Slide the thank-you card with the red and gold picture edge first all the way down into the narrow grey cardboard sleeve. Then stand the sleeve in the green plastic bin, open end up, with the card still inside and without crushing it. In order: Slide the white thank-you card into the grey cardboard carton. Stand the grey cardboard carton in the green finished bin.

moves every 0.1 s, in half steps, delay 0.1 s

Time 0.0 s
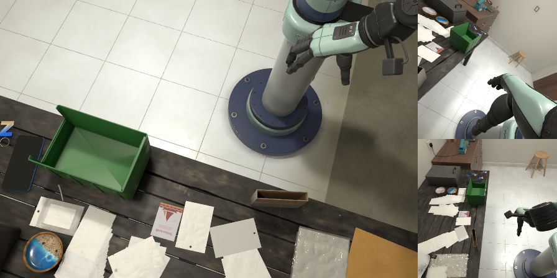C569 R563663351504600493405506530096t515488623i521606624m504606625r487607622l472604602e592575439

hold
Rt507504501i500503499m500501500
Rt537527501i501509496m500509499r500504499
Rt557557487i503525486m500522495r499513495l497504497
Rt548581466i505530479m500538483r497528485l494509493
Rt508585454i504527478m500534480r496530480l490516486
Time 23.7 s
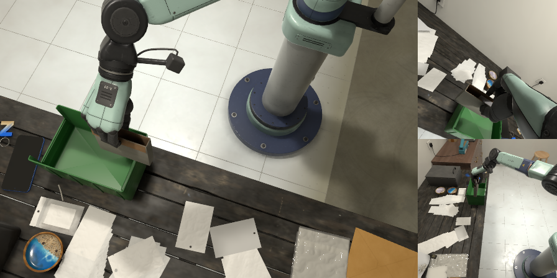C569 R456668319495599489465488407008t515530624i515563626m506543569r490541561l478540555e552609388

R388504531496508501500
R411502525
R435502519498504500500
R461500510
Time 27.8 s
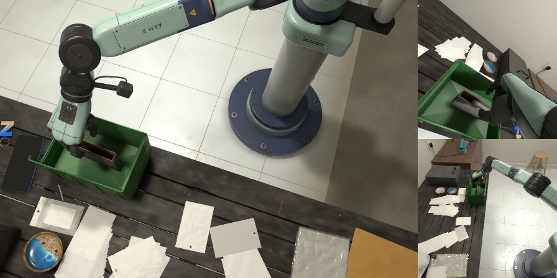C569 R437688323498600495461495408023t514520624i515573626m506543574r490540566l479539559e534627387

R531412575467500515500
R540436593465500515500
R543454594467500515500
R537470581474500511500
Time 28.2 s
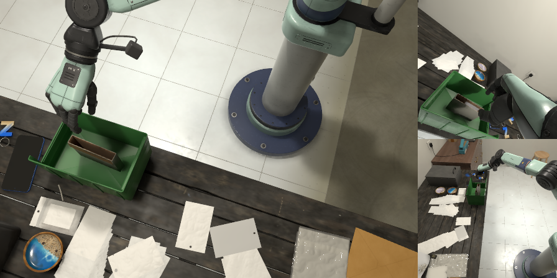C569 R441674333490597476463474411023t514520624i515573626m506543574r490540566l479539559e543606397

R528480563481500507500
R516490539489500505500
hold
hold
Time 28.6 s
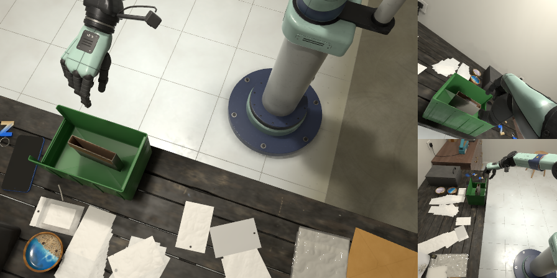C569 R445670343485593466464463414023t514520624i515573626m506543574r490540566l479539559e547599404

hold
hold
hold
hold
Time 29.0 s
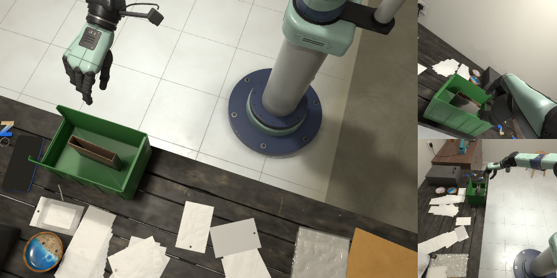C569 R445670343485593466464462415023t514520624i515573626m506543574r490540566l479539559e547599404

hold
hold
hold
hold
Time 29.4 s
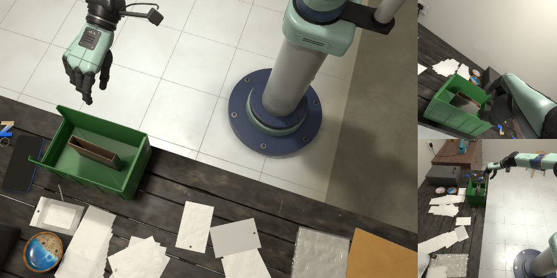C569 R445671343485593466464463415023t514520624i515573626m506543574r490540566l479539559e547599404

hold
hold
hold
hold
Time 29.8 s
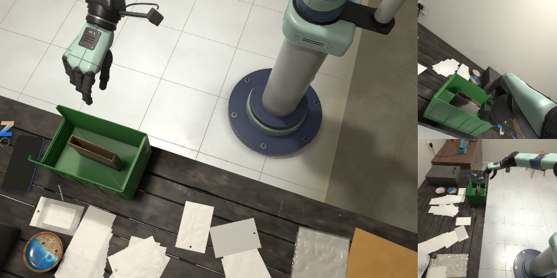C569 R445671343485593466464463415023t514520624i515573626m506543574r490540566l479539559e547599404

done
